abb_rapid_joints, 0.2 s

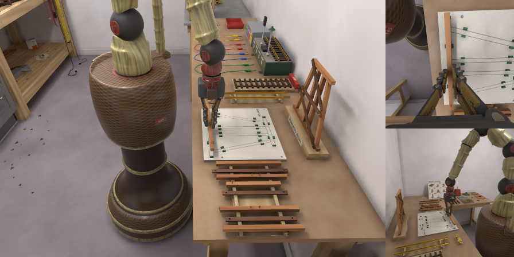R joints -10 4 40 113 0 23 51, 432 72 61, 0 0 -100, 65 76 0, 12. Torso joints 259. Camera 1008 -526 690, -58 52 -63, 67 74 -1
MoveAbsJ [-10.1,4.5,39.6,112.7,0.0,22.8,50.8], vmax, fine, tool0;
g_MoveTo 12.0;
Set_torso [258.8];

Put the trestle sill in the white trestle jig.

MoveAbsJ [-10.1,5.0,39.9,112.4,0.0,22.2,50.7], vmax, fine, tool0;
g_MoveTo 0.0;
